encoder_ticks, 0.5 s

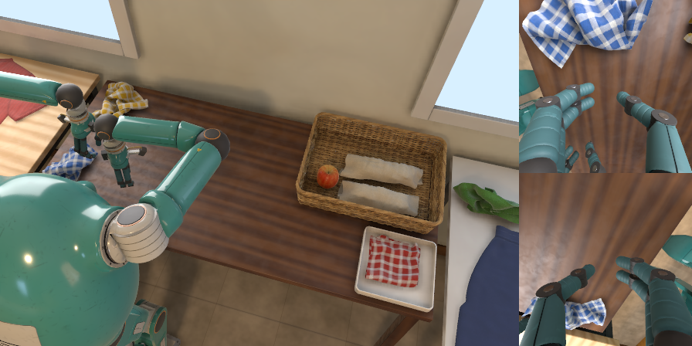R joints 88 31 -73 113 80 -91 -108, 339 12 886, 0 0 -100, -89 -46 0, 30, tips 0 -24 146, 12 23 146, -12 23 146. L joints 90 63 -80 119 -92 79 71, 400 159 901, 0 -1 -100, 100 -8 0, 32, tips 0 25 145, 12 -24 147, -12 -24 146. Torso joints 467. Base. Camera -327 -607 2050, 56 16 -81, 29 -96 2
3054,2402,1212,3335,2959,1015,821,30,0,-24,146,12,23,146,-12,23,146,3077,2764,1139,3402,1003,2945,2854,32,0,25,145,12,-24,147,-12,-24,146,467,0,0,2048

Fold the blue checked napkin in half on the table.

3101,2167,1182,3124,2939,1033,742,29,0,-24,145,12,23,146,-12,23,147,3025,2948,1135,3379,1034,2906,2604,31,0,24,145,12,-23,147,-12,-23,146,467,0,0,2048
